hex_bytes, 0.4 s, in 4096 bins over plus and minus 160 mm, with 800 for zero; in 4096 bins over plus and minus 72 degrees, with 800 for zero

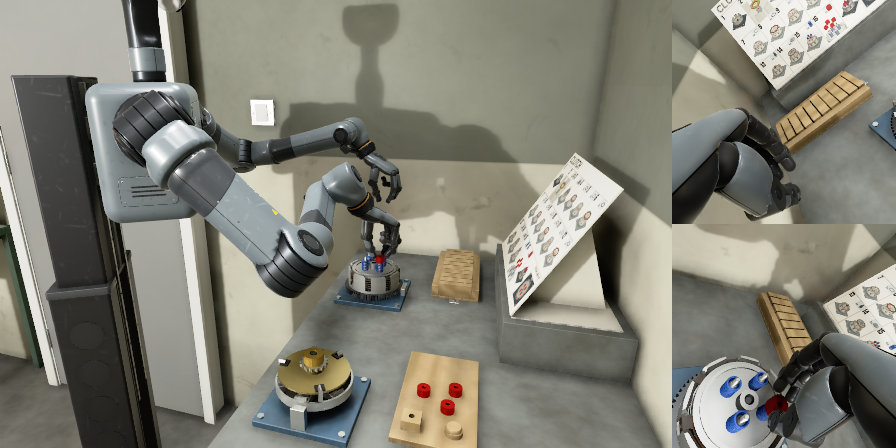R 103 399 1037, 0 100 0, 91 0 42, 19, tips 15 30 123, 25 66 125, 6 64 124, -13 40 60. L 139 319 1284, 0 100 1, -96 0 30, 13, tips 17 -32 124, 25 -62 124, 6 -61 124, -13 -40 66. Base. Camera 524, 0 30 95, 100 1 0

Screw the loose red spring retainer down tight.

7EC7F77F58017FC28FC8E8087EF8008027F37FF80080E80180080282E800800800800800800DD8800800800800800800800800800800800800800800800
